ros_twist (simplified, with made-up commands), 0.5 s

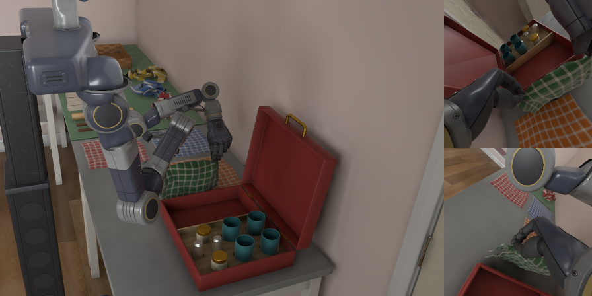R 323 80 155, 0 0 -100, -1 100 0, 0, tips 12 47 121, 23 50 125, 6 61 123, -10 43 56, -22 41 51. L 508 83 156, 0 1 -100, -1 100 1, 0, tips 17 -43 124, 23 -56 124, 6 -48 126, -10 -43 56, -22 -41 51. Base. Camera -68 -1221 952, 37 80 -47, 92 -39 5

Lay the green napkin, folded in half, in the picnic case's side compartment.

right_twist: {linear: {x: -0.005, y: 0.004, z: 0.001}, angular: {x: 0.00, y: -0.01, z: 0.00}}
right_gripper: {position: 0.000}
right_thumb: {thumb_x: 0.000, thumb_y: 0.000, thumb_z: 0.000}
right_index: {index_x: 0.000, index_y: 0.000, index_z: 0.000}
right_middle: {middle_x: 0.000, middle_y: 0.000, middle_z: 0.000}
right_ring: {ring_x: 0.000, ring_y: 0.000, ring_z: 0.000}
right_little: {little_x: 0.000, little_y: 0.000, little_z: 0.000}
left_twist: {linear: {x: -0.005, y: 0.003, z: 0.002}, angular: {x: 0.00, y: 0.00, z: 0.00}}
left_gripper: {position: 0.000}
left_thumb: {thumb_x: 0.000, thumb_y: 0.000, thumb_z: 0.000}
left_index: {index_x: 0.000, index_y: 0.000, index_z: 0.000}
left_middle: {middle_x: 0.000, middle_y: 0.000, middle_z: 0.000}
left_ring: {ring_x: 0.000, ring_y: 0.000, ring_z: 0.000}
left_little: {little_x: 0.000, little_y: 0.000, little_z: 0.000}
cmd_vel: {linear: {x: 0.022, y: -0.014}, angular: {z: 0.000}}
